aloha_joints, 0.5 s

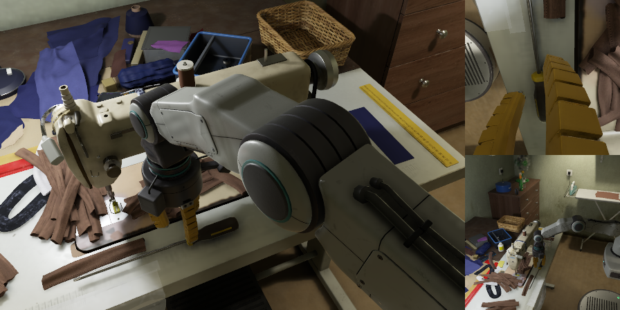R joints -16 74 45 61 -82, 617 166 60, 0 0 -100, 99 14 0, 45. Torso joints 510. Camera 182 239 658, 65 -26 -71, -39 -92 -3
[-0.287, 1.300, 0.782, 1.063, -1.426, 0.45, 0.510]

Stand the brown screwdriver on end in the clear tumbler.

[-0.289, 1.349, 0.758, 1.036, -1.478, 0.44, 0.510]
